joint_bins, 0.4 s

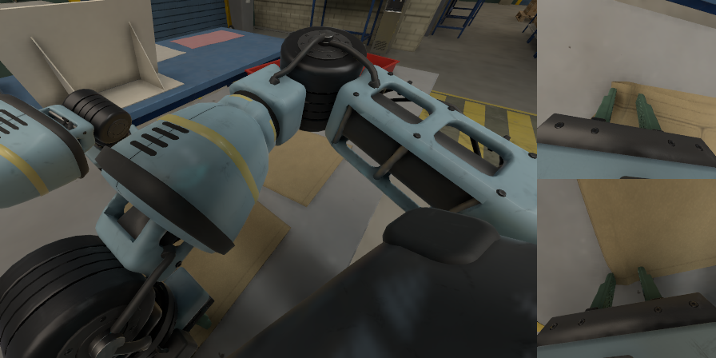R joints 136 1 -97 117 -78 79 -86, 291 52 15, -9 -4 -100, 36 -93 1, 40. L joints 127 9 -97 59 67 -76 74, 735 95 18, 46 17 -87, 34 -94 0, 35. Torso joints 281. Base. Head -31 48. Camera 218 -40 380, 57 -34 -74, -51 -86 0

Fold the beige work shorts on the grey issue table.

128 130 128 129 128 128 127 80 128 128 129 128 128 129 128 72 128 128 128 128 128 128
